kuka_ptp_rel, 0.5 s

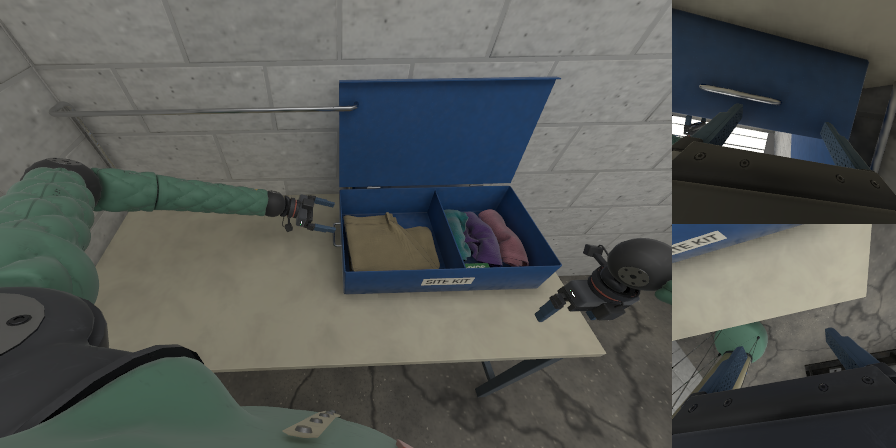R joints 74 73 -97 126 -108 75 34, 560 -370 242, 0 0 -100, 38 -93 0, 110. L joints 58 58 -97 89 1 30 55, 762 275 121, 35 -87 -34, 93 37 1, 109. Torso joints 924. Base. Head 20 49. Camera 135 27 860, 61 23 -76, 34 -94 0

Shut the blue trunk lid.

R: PTP_REL {A1 0.00, A2 0.02, A3 0.00, A4 0.05, A5 -0.02, A6 0.01, A7 0.03}
R: GRIP(110.0)
L: PTP_REL {A1 -0.18, A2 -0.85, A3 0.18, A4 -0.02, A5 0.15, A6 -0.94, A7 0.20}
